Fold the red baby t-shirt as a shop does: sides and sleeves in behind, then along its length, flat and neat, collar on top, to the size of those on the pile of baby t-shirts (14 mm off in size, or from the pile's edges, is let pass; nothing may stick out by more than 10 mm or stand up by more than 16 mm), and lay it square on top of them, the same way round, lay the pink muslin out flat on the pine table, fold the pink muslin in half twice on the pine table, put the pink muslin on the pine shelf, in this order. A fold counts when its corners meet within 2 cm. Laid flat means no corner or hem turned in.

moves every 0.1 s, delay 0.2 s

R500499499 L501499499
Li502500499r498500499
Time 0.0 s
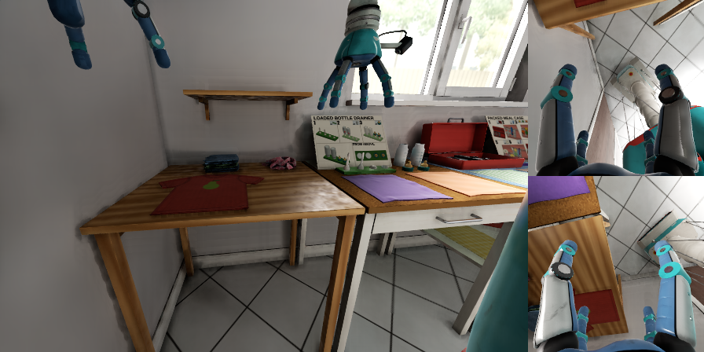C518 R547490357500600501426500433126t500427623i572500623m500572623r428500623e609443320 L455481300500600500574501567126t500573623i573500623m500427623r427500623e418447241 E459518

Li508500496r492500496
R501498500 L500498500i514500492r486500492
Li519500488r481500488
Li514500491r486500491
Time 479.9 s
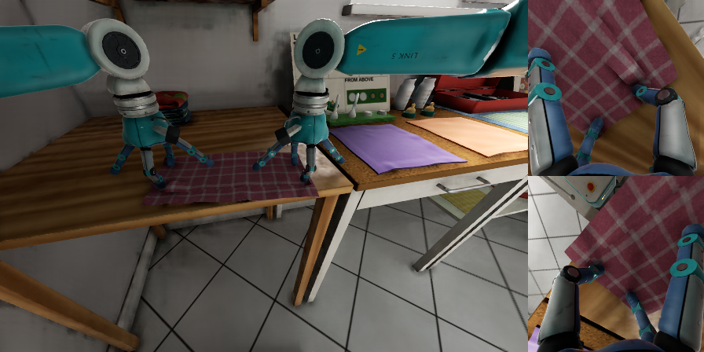C537 R520554334499600500483500599047t500470623i596500608m500530623r404500609e588495309 L446554328500600500516500401061t500537623i596500609m500463623r404500609e403502271 E489537

R501501499497500499500 L500501500499500500500
R500501500497500499500t500496501 L500501501m500499501
R500501502 L500501502
R500501504499500500500t500497500m500506501 L499501503t500506500m500494501
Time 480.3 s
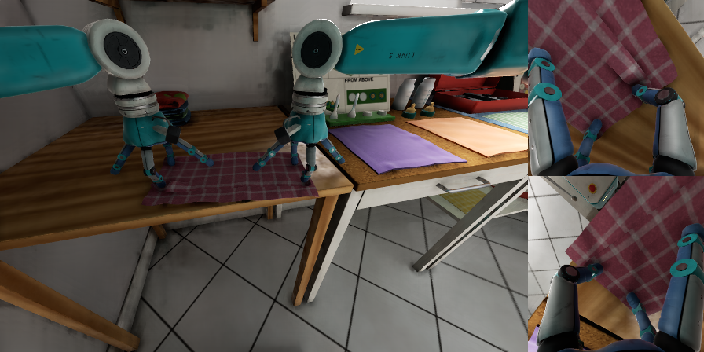C537 R520554334500600498483502599052t500467623i596500608m500532622r404500609e587495309 L446554329500600499516499401063t500538623i596500609m500461623r404500609e403502271 E489537

R500501504m500508502 L499501504
R500501505t500494499m500514501 L499501505t500509499m500487500
R500501505m500515502 L499501505t500508499m500486500
R500501504t500491500m500520501 L499501504t500510499m500483500
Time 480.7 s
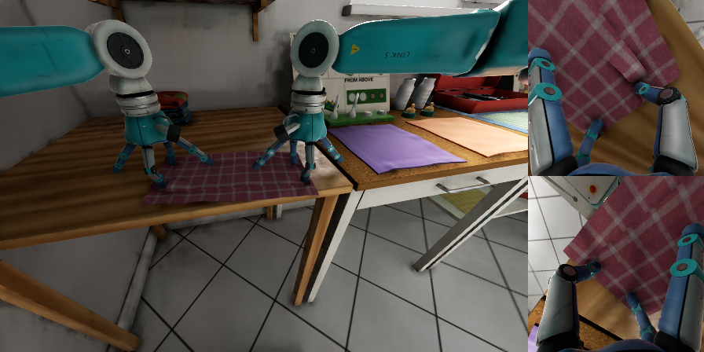C537 R519554335500600497483503599053t500464623i596500608m500531622r404500609e586495310 L446554330500600499516499401067t500543623i596500609m500462623r404500609e404502272 E489537

Rt500491500m500520501 Lt500506500m500484500
R500501500t500493500m500518501 Lt500501500m500487500
Rt500499500m500514500 Lt500497501
Rt500502500m500504501 Lt500494501m500506501
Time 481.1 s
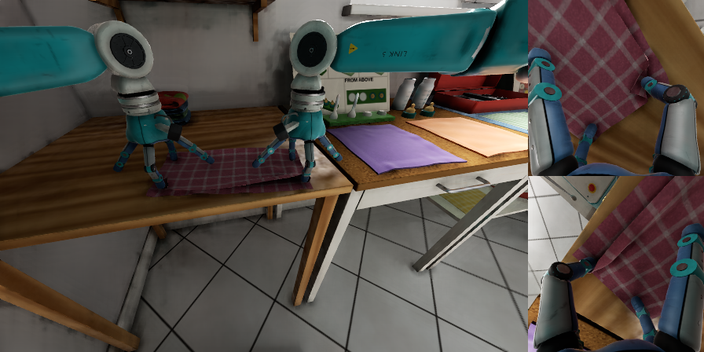C537 R519553337500600497483503599076t500455623i596500608m500544622r404500609e586495310 L446554331500600499516499401092t500553623i596500609m500447623r404500609e405501272 E489537

Rt500508500i498500502m500487500r501500501 L500500500t500490500i497500503m500518500r503500503
Rt500513499i495500504m500476498r504500504 Lt500485498i495500504m500527498r505500504
Rt500514498i495500504m500473496r507500505 Lt500487498i495500504m500525497r505500504
Rt500512497i495500504m500480496r506500505 Lt500488498i495500504m500520497r505500504
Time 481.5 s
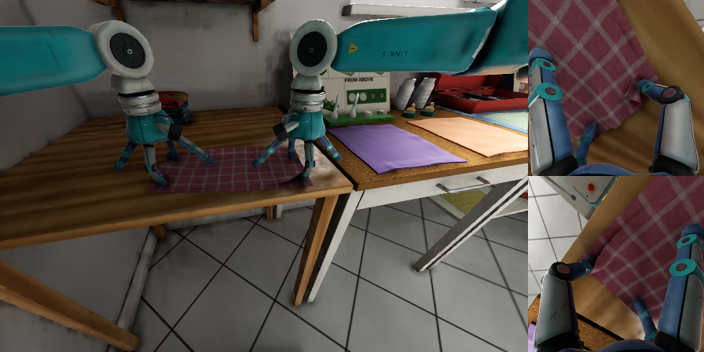C537 R519553337500600498484502599074t500458623i596500609m500545623r404500609e586495310 L446554332500600500516500401079t500544623i595500610m500452623r405500610e405501272 E489537

Rt500508499i495500504m500490499r505500504 Lt500491499i495500504m500510499r505500504
Ri495500504m500497501r506500504 Lt500494500i494500504r505500504
Rt500502501i494500504m500500502 Li494500504m500501501r506500504
Rt500501501r503500502 Lt500498501m500501501r503500502
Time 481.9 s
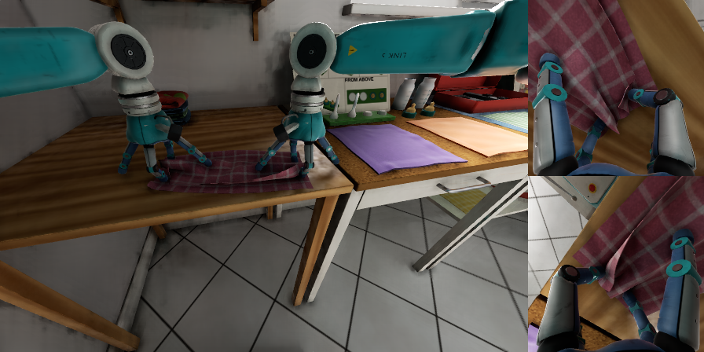C537 R519554336500600497484503599037t500473621i589500614m500523619r411500615e586495310 L446555331500600499516499401042t500530621i589500615m500474620r411500615e405501272 E489537

Ri498500501r503500502 Li497500501m500500501r500500499
Rt500500501i499500500m500501501r502500501 Li499500500m500499501r499500499
Ri501500499r499500499 Li501500499
Ri503500498m500502502r496500497 Li504500498m500499501r498500499
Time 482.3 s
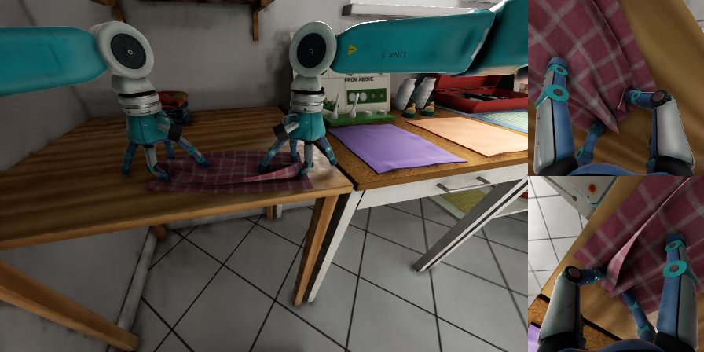C537 R519554336500600497484503599035t500474622i584500617m500522621r416500618e586495310 L446555331500600499516499401040t500527622i583500618m500474621r415500617e405501272 E489537

Ri504500497r495500497 Li505500497r497500498
Ri505500497r495500497 Lt500500501i505500497r497500498
Ri504500497r496500497 Li504500497m500498501r497500497
Rt500499500i503500498m500503501 Lt500502501i503500497m500497502r497500498
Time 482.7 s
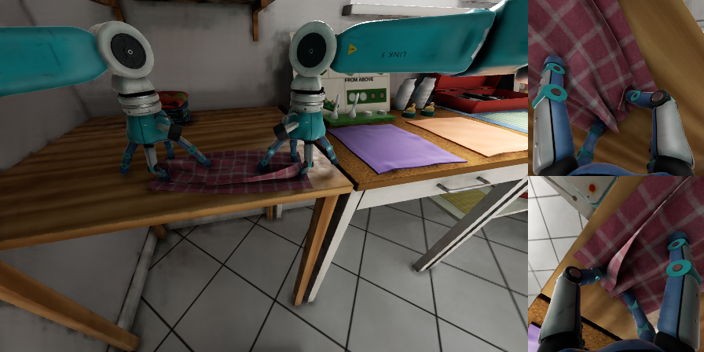C537 R519554337500600497484503599035t500474622i587500615m500522621r412500615e586495310 L446555331500600499516499401039t500527622i587500616m500474621r412500615e405501272 E489537

Rt500491501i503500497m500512502r497500497 L500500498501500500500t500510501i504500497m500489502r496500497
Rt500481501i505500496m500523502r494500496 Lt500521501i506500496m500479502r494500496
Rt500479501i506500496m500527502r494500495 L500500498t500523500i505500496m500474501r495500496
Rt500485500i504500497m500526501 Lt500520499i503500497m500476500
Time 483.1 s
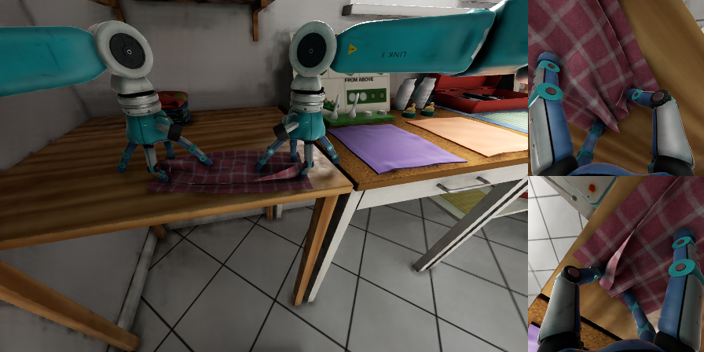C537 R519554336500600497484503599043t500469623i591500612m500525621r409500613e586495310 L446555331500600500516500401048t500532623i592500612m500471622r408500612e404501272 E489537

Rm500523500 Lt500514499i502500498m500480499
R501500500m500520499 L500500500t500505500i502500498m500484499
R501497500i502500498m500516499 L500496500t500499500i502500498m500488499
R501492500500500500500 L500491500t500497500i502500498
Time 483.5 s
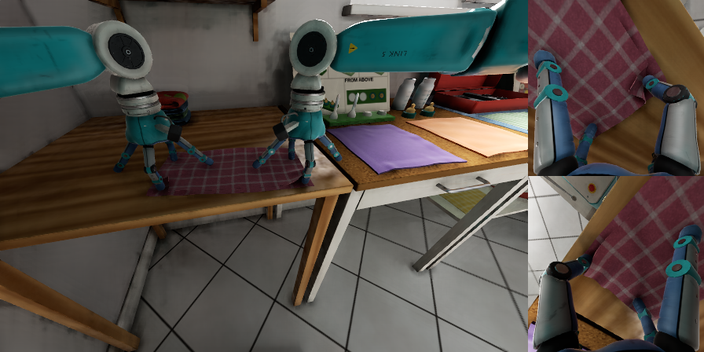C537 R519553336500600497483503599085t500450623i595500610m500549622r404500609e586495310 L446555331500600500516500401095t500556623i593500611m500447623r404500609e404501272 E489537

R500486500502500500500m500503500 L499485500i502500498m500499500
R500480499503500500500m500493501 L500479499i502500498m500507501e496489503
R501476499m500491502e503493502 L500475499m500508501e495487504
R500477499m500492501 L500477499i504500496m500507501
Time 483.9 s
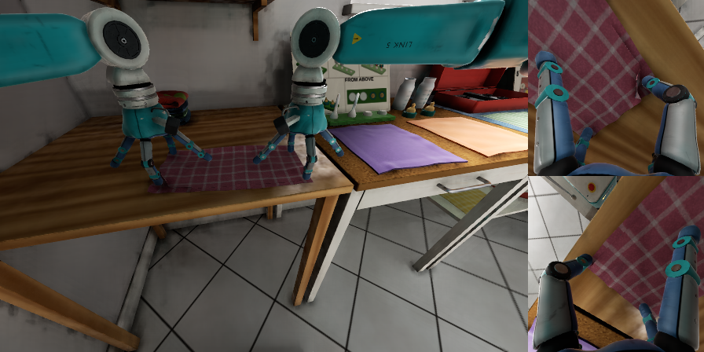C537 R519550336500600499483501599097t500450623i595500610m500560622r404500608e586493310 L446551331500600500516500401101t500553623i592500612m500439622r404500609e404500272 E489537

R500487499 L500486499
R500495499m500497500
hold
hold
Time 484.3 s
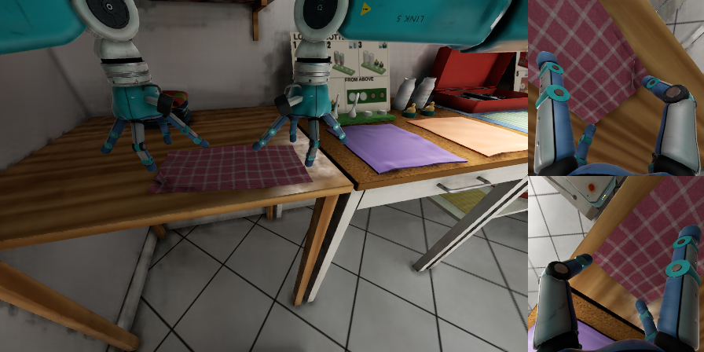C537 R519543336500600500483500599088t500450623i595500610m500552623r404500608e587490311 L446543331500600500516500401093t500553623i592500612m500446623r404500609e402496273 E489537

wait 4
R500499499 L503499493
L506500487498500500500
R500499499 L508502482497500500500
L509504479497500500500
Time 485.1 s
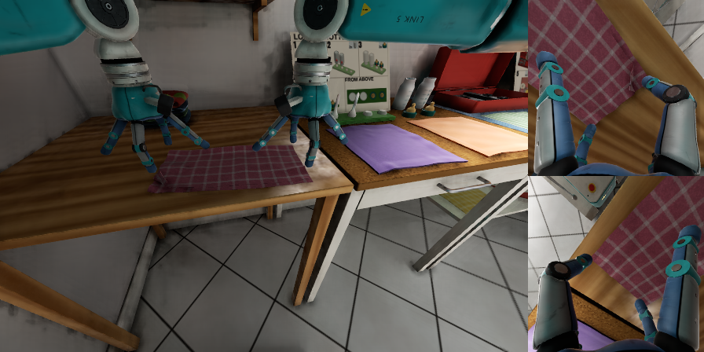C537 R519543336500600500484500599087t500450623i595500610m500550623r404500608e587490311 L447543329500600499516499401093t500553623i592500612m500447623r404500609e402496273 E489537

L508505479497500499500
L505507482496500499500
L503510485
L501513487
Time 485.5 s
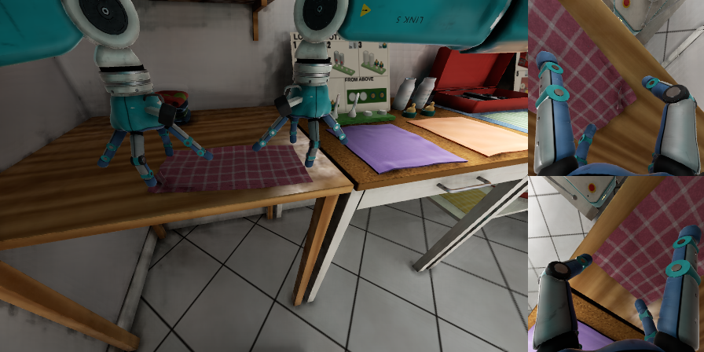C537 R519543336500600500484500599087t500450623i595500610m500550623r404500608e587490311 L450546321501600495516495401093t500553623i592500612m500447623r404500609e401499271 E489537

L500512490
L499509493
L500504497
hold
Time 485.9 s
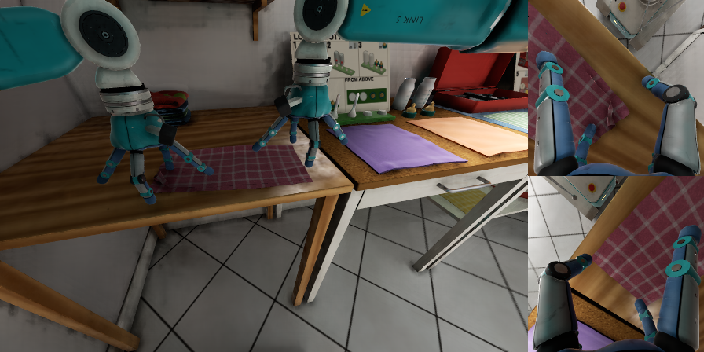C537 R519543336500600500484500599087t500450623i595500610m500550623r404500608e587490311 L451551316501600493516493402093t500553623i592500612m500447623r404500609e400503268 E489537

L500499499
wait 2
L499498497
L499499495
L498499492
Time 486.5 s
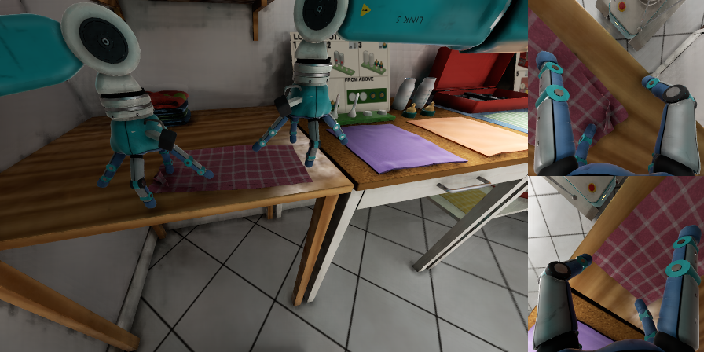C537 R519543336500600500484500599087t500450623i595500610m500550623r404500608e587490311 L451552316501600493516493402093t500553623i592500612m500447623r404500609e400504268 E489537

L497499490
L496499490
L496500489
L497499489
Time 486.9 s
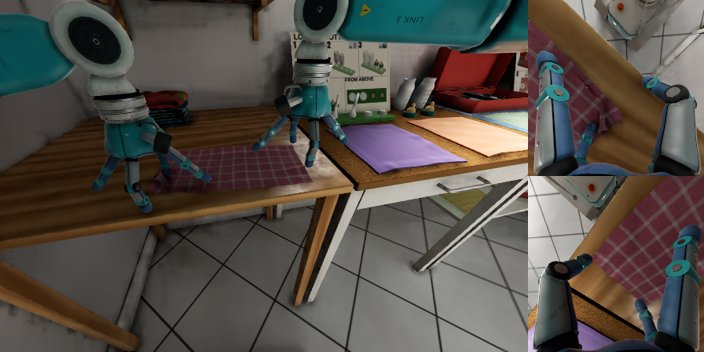C537 R519543336500600500484500599087t500450623i595500610m500550623r404500608e587490311 L450552313501600493516493402093t500553623i592500612m500447623r404500609e398505266 E489537

L497499490
L497499490
L497499489
L497499490
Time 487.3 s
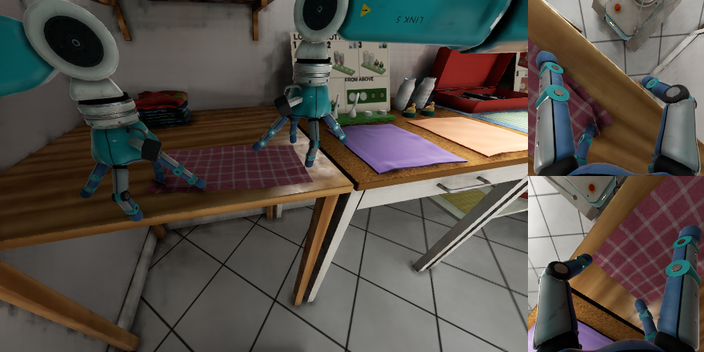C537 R519543336500600500484500599087t500450623i595500610m500550623r404500608e587490311 L448553309501600493516493402093t500553623i592500612m500447623r404500609e395506263 E489537

L497499491
L498499493
L499499495
hold
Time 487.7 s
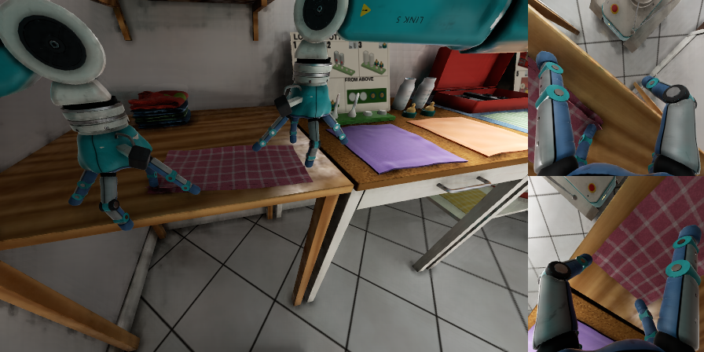C537 R519543336500600500484500599087t500450623i595500610m500550623r404500608e587490311 L447553305501600493516493402093t500553623i592500612m500447623r404500609e392507261 E489537

hold
L500498499
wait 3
L500496499
L500492499
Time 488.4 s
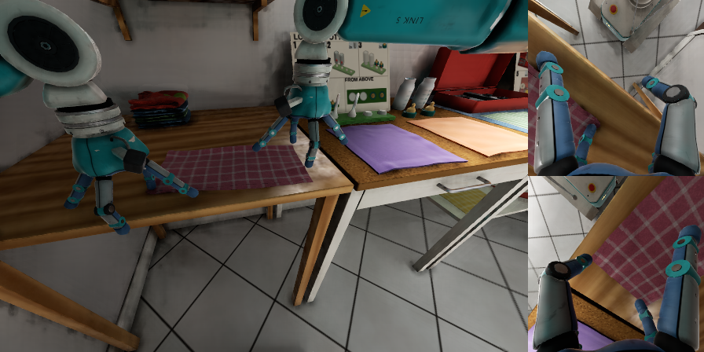C537 R519543336500600500484500599087t500450623i595500610m500550623r404500608e587490311 L447553304501600493516493402093t500553623i592500612m500447623r404500609e392507260 E489537

L500487500e496487506
L500482500e494480508
L499476501e494480507
L497474500e494480507
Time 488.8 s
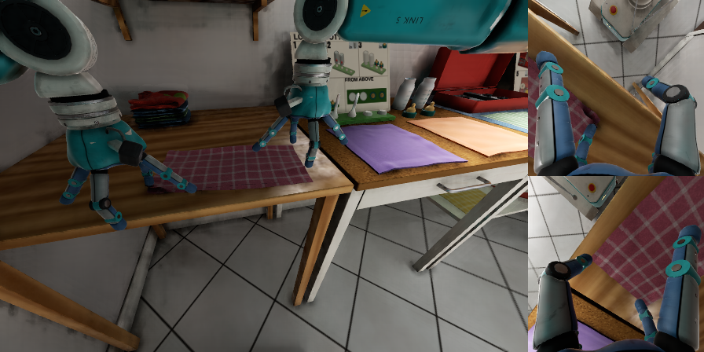C537 R519543336500600500484500599087t500450623i595500610m500550623r404500608e587490311 L446550304501600493516493402093t500553623i592500612m500447623r404500609e391505261 E489537

L498482500e495486504
hold
hold
hold
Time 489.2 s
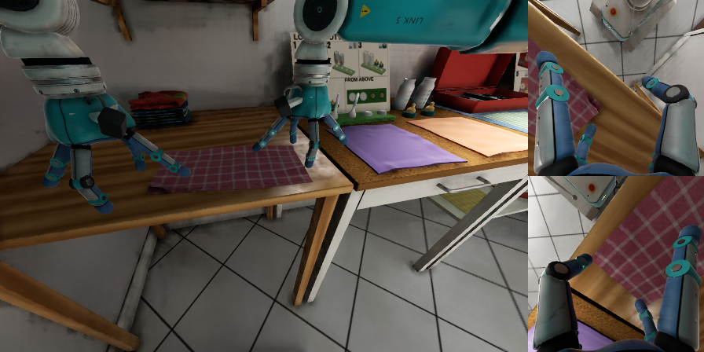C537 R519543336500600500484500599087t500450623i595500610m500550623r404500608e587490311 L446542304501600493516493402093t500553623i592500612m500447623r404500609e388497264 E489537

Rt500499500i501500499m500501500r501500501
Rt500493501i496500503m500506501r506500505
Rt500487502i487500509m500514502r515500511
Rt500484501i482500511m500519500r520500513
Rt500486499i484500508m500516499r518500510
Rt500490498i492500503
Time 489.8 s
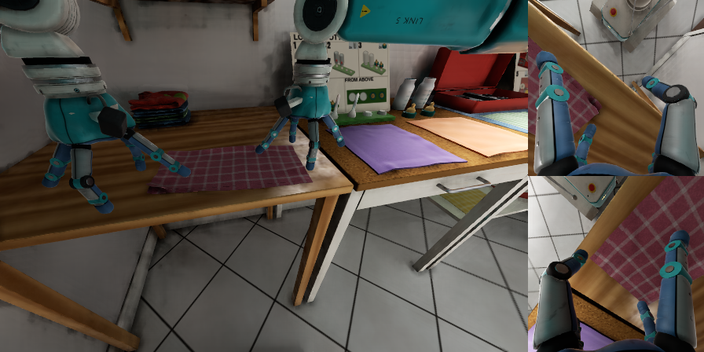C537 R519543336500600500484500599107t500440625i585500618m500560625r413500615e587490311 L446542304501600493516493402093t500553623i592500612m500447623r404500609e388497264 E489537

Ri498500499
Ri502500498
hold
L500499502501502500500t500493500m500508500
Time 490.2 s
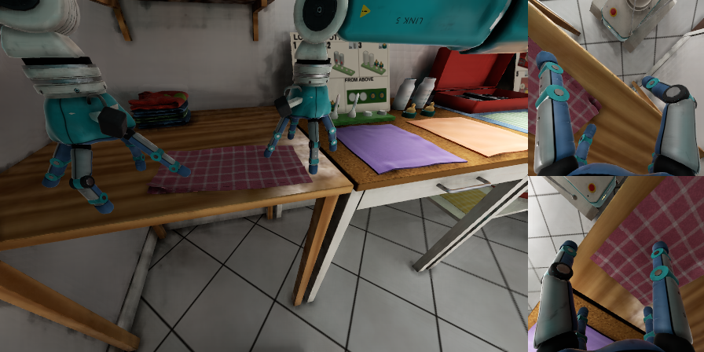C537 R519543336500600500484500599126t500427623i570500625m500573623r427500623e587490311 L446542304501600493516493402093t500553623i592500612m500447623r404500609e388497264 E489537

L500499505501505500500t500489500m500511500
L501499509502510500500m500511500
L502500513503514500500t500493500m500512500
L501502514503516500500t500496500m500512500
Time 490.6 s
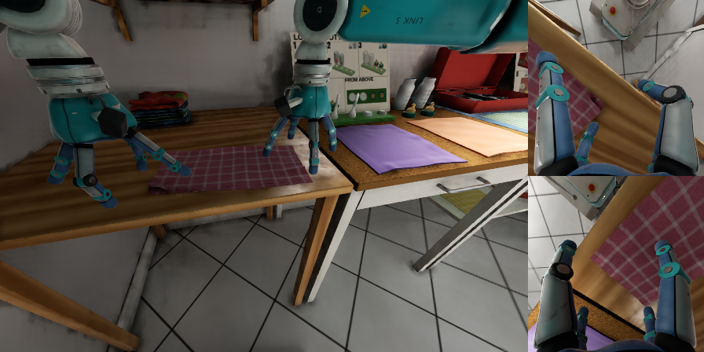C537 R519543336500600500484500599126t500427623i573500623m500573623r427500623e587490311 L446542306501600494511494401077t500545623i592500612m500455623r404500609e389497264 E489537

L501503514503516500500t500490500m500512500
L502503514503516500500t500489500m500513500
L502504513503516500500t500488500m500513500
L501505511502517500500t500488500m500511500
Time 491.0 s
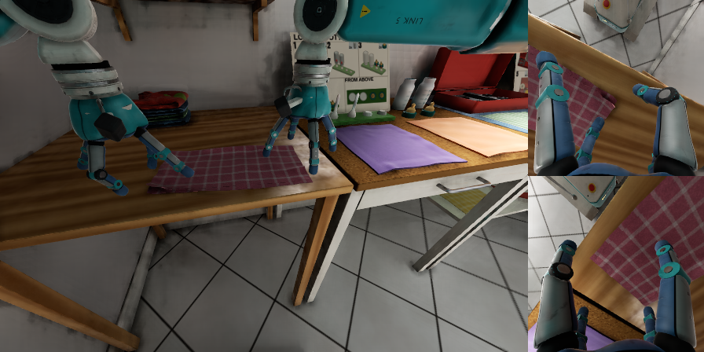C537 R519543336500600500484500599126t500427623i573500623m500573623r427500623e587490311 L446544312500600498488498401055t500536623i592500612m500468624r404500609e391495266 E489537

L501506511501517500500t500488500m500506499
L501507510500516500500t500498499m500505498
L501508509500515500500t500497498i502500499m500509497r502500502
L501507507500512500500t500499500i504500496m500502500r500500499
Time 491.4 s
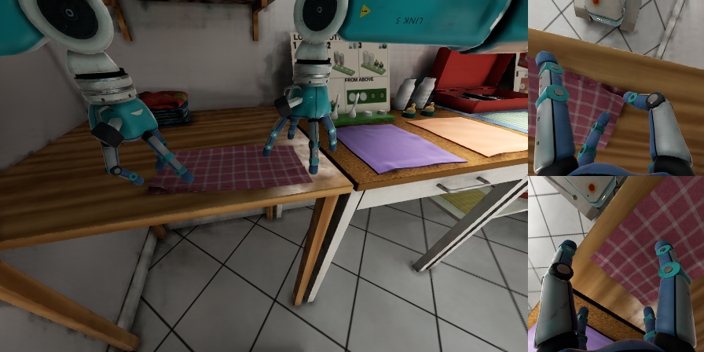C537 R519543336500600500484500599126t500427623i573500623m500573623r427500623e587490311 L447547318500600500464500407029t500522623i592500612m500479623r404500609e393495268 E489537

L500505504501509500500t500494499i502500498m500504498r501500501
L501503502501506500500i498500501r503500502
Lt500499501i502500498m500497501r498500498
Lt500501501i502500499m500500501r498500498
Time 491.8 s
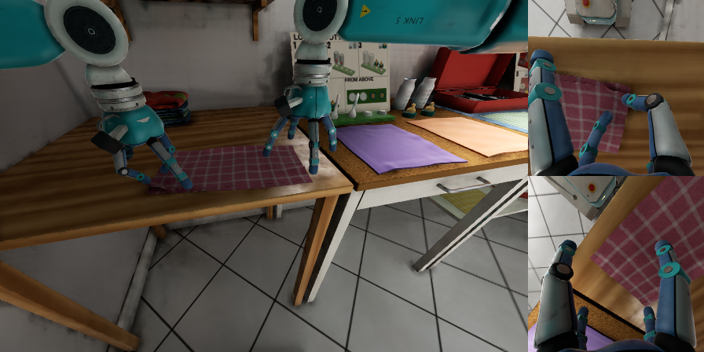C537 R519543336500600500484500599126t500427623i573500623m500573623r427500623e587490311 L447550320500600500449500414021t500519622i594500610m500484621r406500611e395495270 E489537

Lt500499500i498500502m500503500r502500501
Lt500501500i501500499m500497501r498500498
L500501499
L500505499t500501501
L500508499m500498501
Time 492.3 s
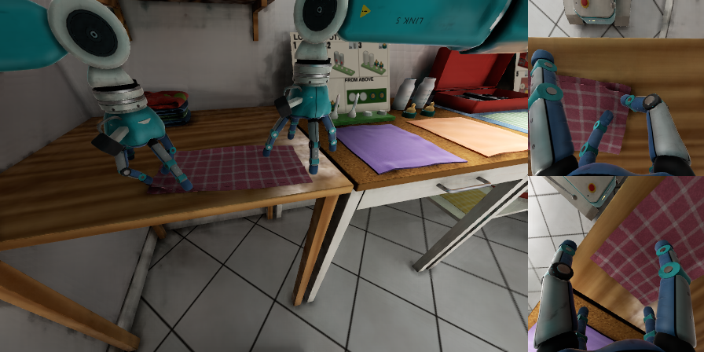C537 R519543336500600500484500599126t500427623i573500623m500573623r427500623e587490311 L447550321500600500448500415019t500518622i594500611m500485622r407500611e395495270 E489537

L500507499i501500499
L500505500
L500503500
L500501499
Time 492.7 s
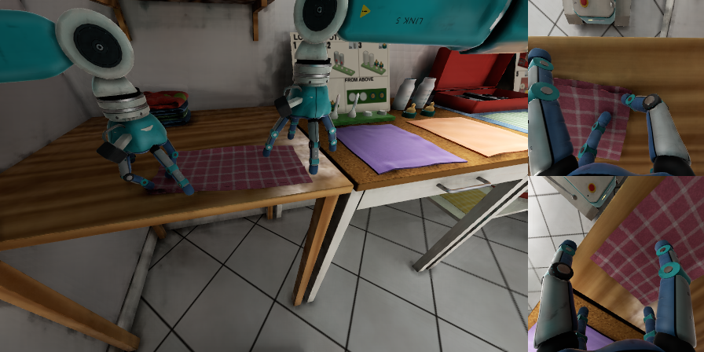C537 R519543336500600500484500599126t500427623i573500623m500573623r427500623e587490311 L447553320500600500448500415025t500519623i596500609m500481623r404500608e396496269 E489537

L500500499
hold
Lt500501500
hold
Lt500499499m500502499
L501499500t500495498i498500502m500507497r502500502
L501499501i497500503r504500503
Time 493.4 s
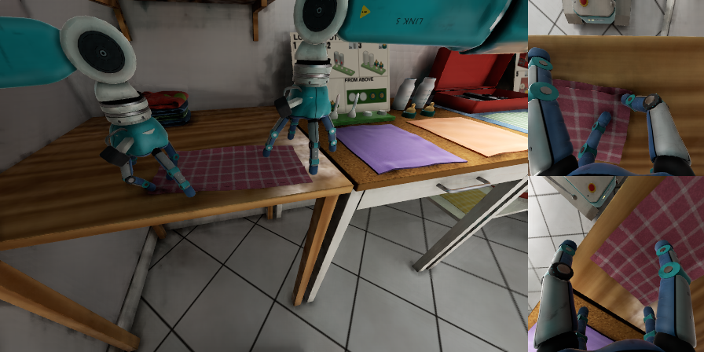C537 R519543336500600500484500599126t500427623i573500623m500573623r427500623e587490311 L447554321500600500448500415025t500519623i596500608m500481623r404500608e396497269 E489537

L501499502i495500504r505500504
L501498502i495500504r505500504
Li495500504r504500503
L501498500i495500504r504500503
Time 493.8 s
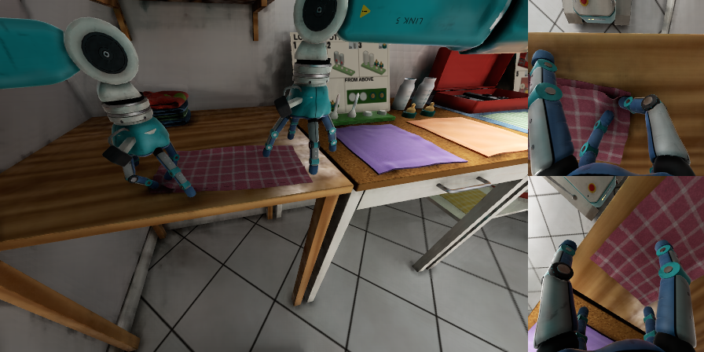C537 R519543336500600500483500599126t500427623i573500623m500573623r427500623e587490311 L447555321500600500448500415014t500514621i593500611m500487620r408500611e396497270 E489537

Li494500504r505500503
Lr504500503
Li496500502r503500502
Li497500502r503500502
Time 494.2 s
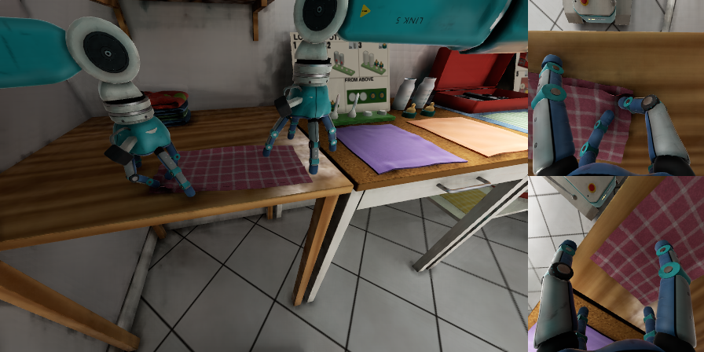C537 R519543336500600500483500599126t500427623i573500623m500573623r427500623e587490311 L447555322500600500448500415013t500514621i586500616m500487620r413500615e397497270 E489537

Lr503500502
hold
L500499498t500500501i501500500r500500501
L499499497t500503501i506500496m500497501r494500497
L499498497t500506502i510500493m500493503r490500493
L499498497t500507502i511500491m500492503r490500492
L499497498t500506502
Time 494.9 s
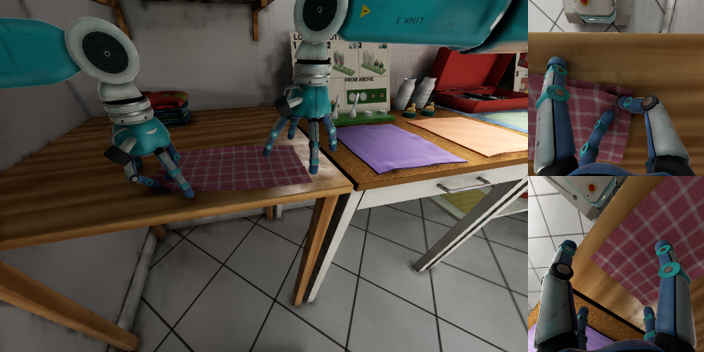C537 R519543336500600500484500599126t500427623i573500623m500573623r427500623e587490311 L447555321500600500448500415014t500514621i585500617m500487620r414500617e396497270 E489537

L499495498t500504501
L499489499t500503500
L500482499t500501500
L498475494t500499500
